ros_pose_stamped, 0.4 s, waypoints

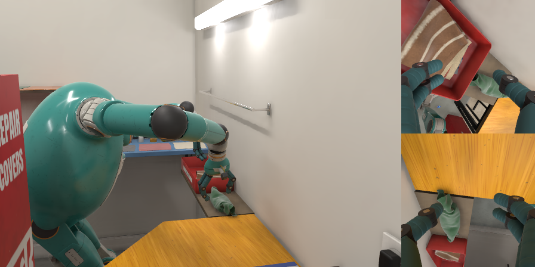R 448 -257 825, 11 29 -95, -99 -2 -12, 69, tips 0 -44 146, 12 43 146, -12 43 147. L 560 162 862, 35 -35 -87, 40 -78 48, 69, tips 0 44 145, 12 -43 146, -12 -43 147. Base. Camera 0 -1480 1276, 30 94 -18, 95 -30 0
right_pose: {position: {x: 0.4484, y: -0.2569, z: 0.8248}, orientation: {x: -0.713, y: 0.684, z: 0.061, w: 0.142}}
right_gripper: {position: 0.0693}
right_thumb: {thumb_x: 0.0000, thumb_y: -0.0438, thumb_z: 0.1459}
right_index: {index_x: 0.0115, index_y: 0.0428, index_z: 0.1465}
right_middle: {middle_x: -0.0115, middle_y: 0.0426, middle_z: 0.1466}
left_pose: {position: {x: 0.5599, y: 0.1619, z: 0.8622}, orientation: {x: 0.936, y: 0.242, z: 0.130, w: 0.222}}
left_gripper: {position: 0.0690}
left_thumb: {thumb_x: 0.0000, thumb_y: 0.0435, thumb_z: 0.1454}
left_index: {index_x: 0.0115, index_y: -0.0426, index_z: 0.1465}
left_middle: {middle_x: -0.0115, middle_y: -0.0426, middle_z: 0.1466}
base: {forward: 0.0000, left: 0.0000, turn_left: 0.000}

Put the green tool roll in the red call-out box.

right_pose: {position: {x: 0.4824, y: -0.2121, z: 0.8196}, orientation: {x: -0.684, y: 0.721, z: -0.017, w: 0.114}}
right_gripper: {position: 0.0697}
right_thumb: {thumb_x: 0.0000, thumb_y: -0.0441, thumb_z: 0.1459}
right_index: {index_x: 0.0115, index_y: 0.0433, index_z: 0.1464}
right_middle: {middle_x: -0.0115, middle_y: 0.0422, middle_z: 0.1466}
left_pose: {position: {x: 0.5471, y: 0.0803, z: 0.8519}, orientation: {x: 0.865, y: 0.464, z: 0.107, w: 0.161}}
left_gripper: {position: 0.0695}
left_thumb: {thumb_x: 0.0000, thumb_y: 0.0437, thumb_z: 0.1453}
left_index: {index_x: 0.0115, index_y: -0.0426, index_z: 0.1463}
left_middle: {middle_x: -0.0115, middle_y: -0.0430, middle_z: 0.1466}
